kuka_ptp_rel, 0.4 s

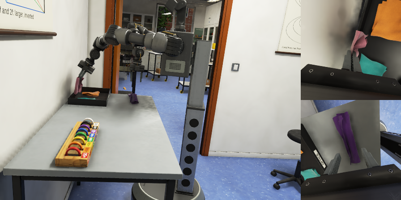R joints 105 13 -109 138 -69 -2 109, 343 -121 152, 0 1 -100, -98 -22 0, 61. L joints 97 -9 -122 53 -62 -4 81, 722 41 148, 48 12 -87, -84 -22 -50, 3. Torso joints 801. Base. Camera -24 1655 464, 13 -96 -25, -98 -16 9

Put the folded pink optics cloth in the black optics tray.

R: PTP_REL {A1 0.12, A2 -0.04, A3 0.09, A4 0.09, A5 0.00, A6 0.12, A7 0.15}
L: PTP_REL {A1 -2.48, A2 0.24, A3 2.67, A4 -1.97, A5 -0.83, A6 -3.27, A7 -2.59}
L: GRIP(0.0)
